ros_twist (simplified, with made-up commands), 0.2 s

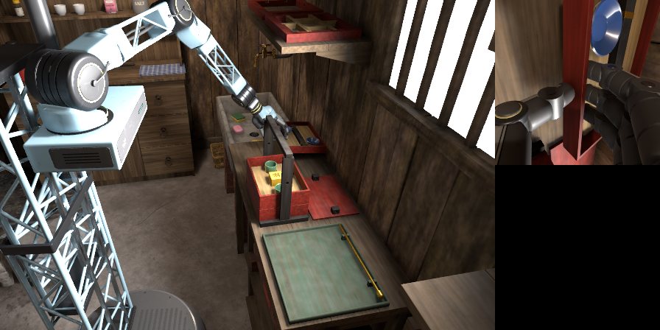R 671 633 118, 62 7 -78, 78 10 62, 6, tips 0 -16 174, 30 13 179, 0 13 178, -30 13 179. Base. Camera 449 -827 937, 4 83 -56, 100 -5 -1

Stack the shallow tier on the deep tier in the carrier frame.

twist: {linear: {x: -0.003, y: -0.002, z: 0.069}, angular: {x: 0.00, y: 0.00, z: 0.00}}
gripper: {position: 0.000}
thumb: {thumb_x: 0.000, thumb_y: 0.000, thumb_z: 0.000}
index: {index_x: 0.000, index_y: 0.000, index_z: 0.000}
middle: {middle_x: 0.000, middle_y: 0.000, middle_z: 0.000}
ring: {ring_x: 0.000, ring_y: 0.000, ring_z: 0.000}
cmd_vel: {linear: {x: 0.000, y: 0.000}, angular: {z: 0.00}}
